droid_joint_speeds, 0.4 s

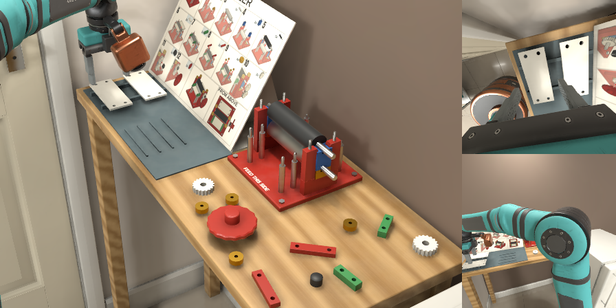R joints -39 8 93 0 78 135, 590 426 65, 0 0 -100, 99 -11 0, 73. Base. Camera -30 -902 837, 49 66 -57, 81 -59 0

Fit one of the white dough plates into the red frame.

[0.00, 0.00, 0.00, 0.00, 0.00, 0.00, 0.33, 0.000, 0.000, 0.000]
